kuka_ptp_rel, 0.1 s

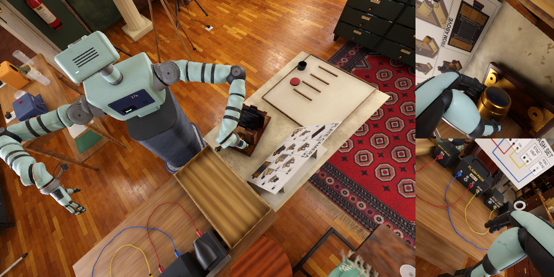R joints 43 105 -24 123 -111 68 -164, 460 -341 320, 0 0 -100, 98 17 0, 81, tips 13 -10 103, 18 89 104, 3 90 105. L joints 54 77 -60 105 103 -119 110, 409 414 104, -61 10 -78, -65 -62 43, 36, tips 10 -14 104, 21 -62 105, 6 -64 105. Torso joints 215. Base. Camera 788 295 1037, -45 -3 -89, 34 92 -20

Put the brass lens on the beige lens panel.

L: PTP_REL {A1 0.99, A2 -1.31, A3 -0.37, A4 -4.70, A5 5.24, A6 -1.56, A7 -3.73}
L: GRIP(21.7)
